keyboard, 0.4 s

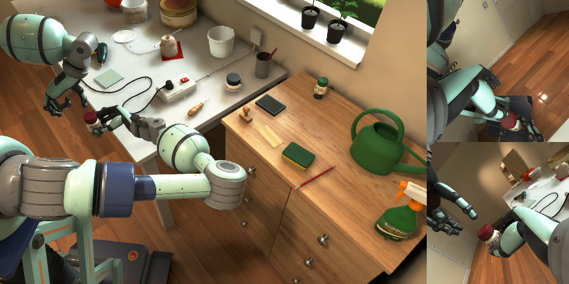R -392 746 675, -95 23 -19, -20 0 98, 37, tips 15 19 125, 21 71 126, 4 72 125, -13 68 121. L -443 666 670, 0 100 0, 92 0 39, 60, tips 15 -9 124, 24 -84 126, 6 -84 125, -10 -40 66. Camera 1708, -2 78 62, 100 3 0

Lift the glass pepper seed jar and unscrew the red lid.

R> a45 s6 q11 x15
